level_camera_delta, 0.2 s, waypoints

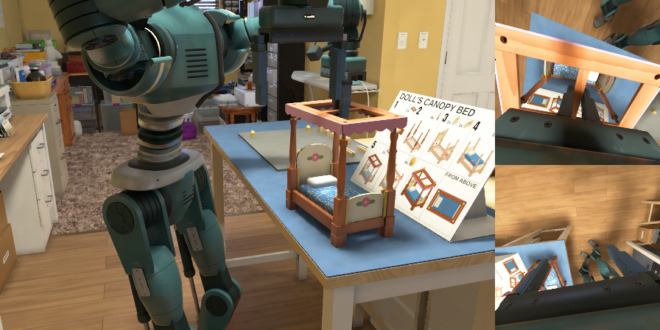R 75 101 664, 0 100 0, -93 0 -36, 110. L 207 195 1007, 1 100 1, -37 -1 93, 15. Base. Camera 462, 0 30 95, 100 1 0

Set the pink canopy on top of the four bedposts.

R500500500 L500511500500500500486 B500500500
